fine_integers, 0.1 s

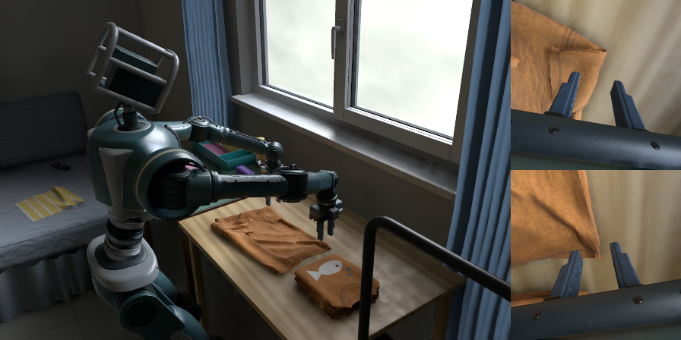R 584 -157 793, -1 0 -100, 100 10 -1, 36. L 567 144 795, -6 -1 -100, 100 6 -6, 40. Base. Camera -271 -1196 1674, 45 79 -42, 86 -52 -5
58391,-15718,79269,-21053,-23205,122,3635,56661,14371,79536,-21298,-22531,703,4048,0,0,0

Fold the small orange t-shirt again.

58407,-15611,78041,-21089,-23074,202,3635,56858,14295,77891,-21352,-22174,1060,4048,-11,-9,-2
